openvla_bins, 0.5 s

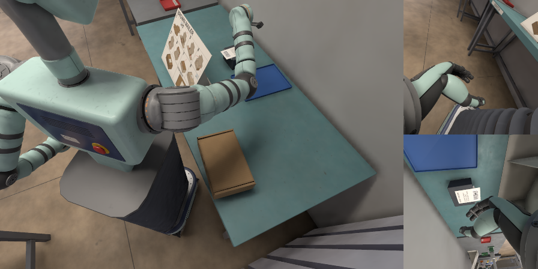R 196 -510 925, 42 -66 62, -39 49 78, 26, tips 13 20 105, 18 59 105, 4 59 105. L -502 -6 1008, 90 10 43, 34 49 -81, 50, tips 13 -8 105, 17 -70 105, 3 -71 105. Base. Camera 1589, -3 -50 -87

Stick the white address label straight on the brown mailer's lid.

128 159 168 141 155 63 82 128 128 128 128 128 128 128 128 128 128 128 128 128 128 128 156 128 128 128 128 128 128 128 128 128 128 128 128
